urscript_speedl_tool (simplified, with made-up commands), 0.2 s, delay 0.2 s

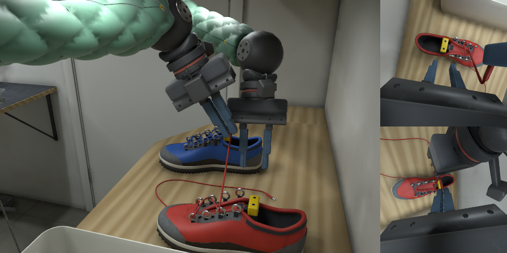R 65 230 543, 51 86 -7, 85 -51 -15, 4. L 120 310 564, -6 92 -38, -97 4 26, 30. Base. Camera 467, 0 38 92, 100 1 0

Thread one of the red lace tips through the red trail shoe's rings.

right: speedl(in_tool([0.077, -0.058, 0.155, 0.42, 0.32, 0.19]), a=5)
right: rq_move(254)
left: speedl(in_tool([-0.180, 0.061, -0.087, 0.11, 0.15, 0.03]), a=5)
left: rq_move(223)
set_base([0.000, 0.000, 0.00])
